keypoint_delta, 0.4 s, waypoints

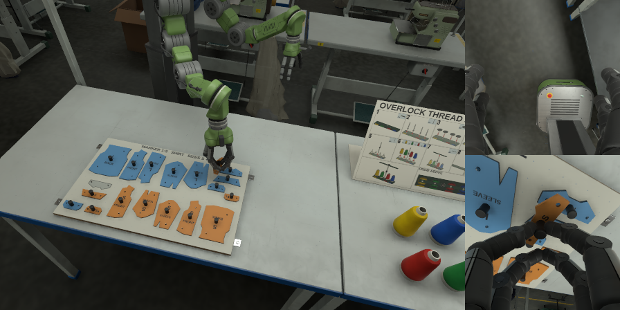R 1 748 616, 8 96 -27, 97 -1 25, 6, tips 18 -13 145, 18 9 145, -18 5 146, -18 -6 146. L 336 741 1225, 15 98 -10, -53 0 -85, 126, tips 18 74 147, 18 -74 147, -18 -74 147, -18 74 147. Base. Camera 826, 4 75 66, 100 -6 0

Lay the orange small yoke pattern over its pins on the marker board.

R366500477537501510515501524t500512495i500483492m500480489r500520489 L500500500500500500500500500 B500500500
